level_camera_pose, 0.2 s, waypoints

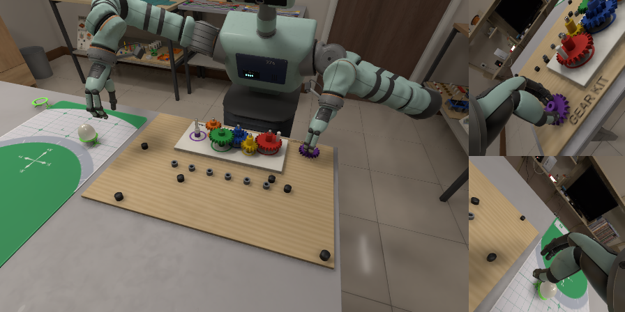R -319 356 556, 0 100 0, -29 0 -96, 28, tips 13 19 105, 20 60 105, 5 60 105. L 233 449 545, 0 100 0, 45 0 89, 21, tips 13 -22 104, 20 -56 105, 5 -56 105. Base. Camera 482, 2 67 74, 100 -3 0
R420589389500600500471500404028t500500500i500500500m500500500 L558612386500600500545500589021t500500500i500500500m500500500 B500500500

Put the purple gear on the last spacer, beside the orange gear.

R420589389500600500471500404029 L558612386500600500545500589014t500496500i500505500m500505500
